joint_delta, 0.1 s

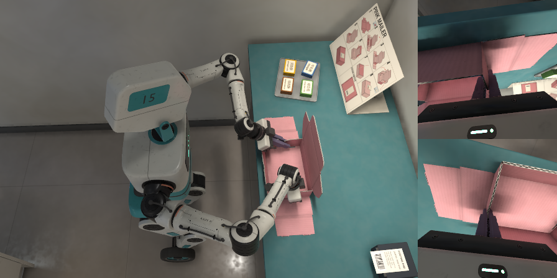R joints 103 26 -113 89 89 -65 60, 564 -124 897, 26 1 -97, -5 100 0, 3. L joints 77 34 -92 118 28 -85 90, 547 110 911, 73 2 -68, -3 100 0, 8. Torso joints 346. Base. Camera 275 -613 2329, -4 47 -88, 100 -1 -5

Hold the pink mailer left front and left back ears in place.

R486496494491498510493502 L511502513521519477498501 T499 B500500500
